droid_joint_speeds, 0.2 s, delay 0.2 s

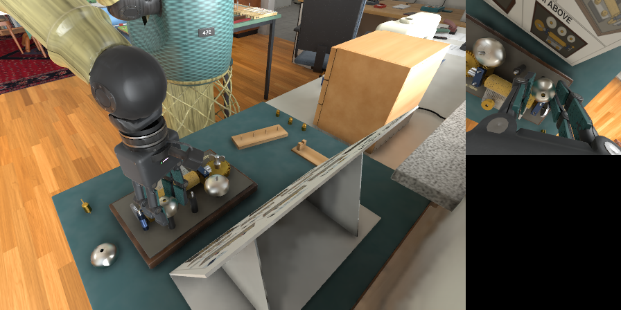R joints 132 38 26 101 -59 -55 4, 755 -334 107, 0 0 -100, 49 -87 0, 41. Torso joints 576. Base. Camera 1069 -358 470, -67 35 -65, 47 88 -1

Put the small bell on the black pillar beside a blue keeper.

[-0.01, -0.01, -0.02, 0.01, -0.01, 0.04, 0.01, 0.69, -0.004, 0.000, 0.000, 0.00]
